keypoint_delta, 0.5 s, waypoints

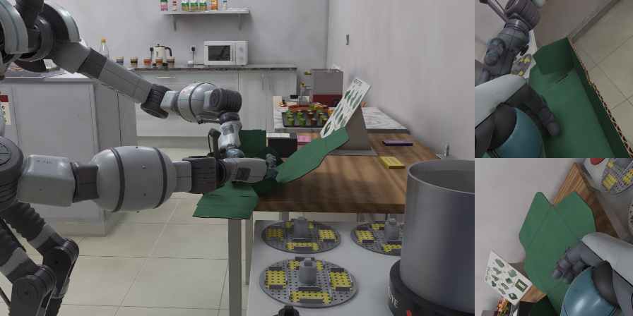R 35 321 1296, 6 -7 100, 94 35 -3, 87, tips 22 5 153, 30 111 155, 7 114 154. L -9 420 1420, 22 97 -3, -1 3 100, 34, tips 16 -30 152, 29 -80 152, 6 -89 155. Base. Camera 492, 0 25 97, 100 1 0

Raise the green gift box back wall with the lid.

R449513509494524500496482502t500500500i500499500m498493500 L501520500496501505496500491t505502501i501491503m500500500 B500500500
